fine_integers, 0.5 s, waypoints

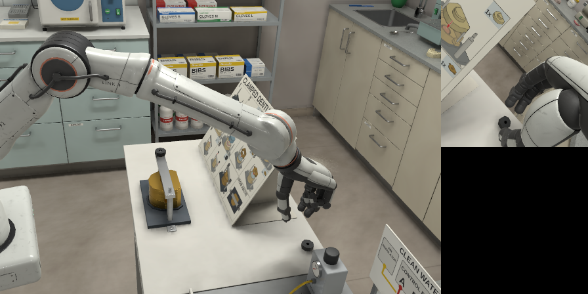R 785 -201 115, -2 -2 -100, 99 13 -2, 37, tips 21 37 177, 34 95 178, 9 96 178, -14 57 94, -30 55 85. Base. Camera 225 -909 824, 37 77 -52, 91 -40 6
78546,-20149,11512,20689,23623,-405,3726,2093,3702,17665,3390,9540,17774,933,9575,17817,-1389,5709,9396,-2995,5549,8465,0,0,0

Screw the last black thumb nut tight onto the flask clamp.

81743,-23053,4223,18475,25383,-197,3767,2061,3699,17675,3368,9623,17783,934,9642,17806,-1394,5709,9407,-2997,5600,8408,6,11,3
